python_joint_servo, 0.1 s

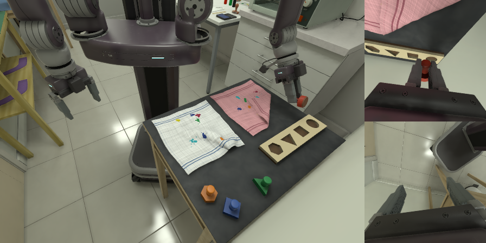R joints -6 12 33 128 -1 6 -54, 299 -164 872, 1 0 -100, -87 50 -1, 94. L joints 86 23 43 105 -61 -35 13, 197 570 864, 52 37 -77, -58 82 0, 20. Torso joints 694. Base. Camera 693 180 1256, -67 -2 -74, -6 100 2
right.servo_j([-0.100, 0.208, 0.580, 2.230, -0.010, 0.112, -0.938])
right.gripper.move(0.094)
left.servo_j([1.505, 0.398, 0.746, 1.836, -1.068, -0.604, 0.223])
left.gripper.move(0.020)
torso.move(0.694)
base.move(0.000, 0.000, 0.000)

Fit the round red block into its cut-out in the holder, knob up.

left.servo_j([1.508, 0.403, 0.761, 1.806, -1.087, -0.622, 0.144])
left.gripper.move(0.000)
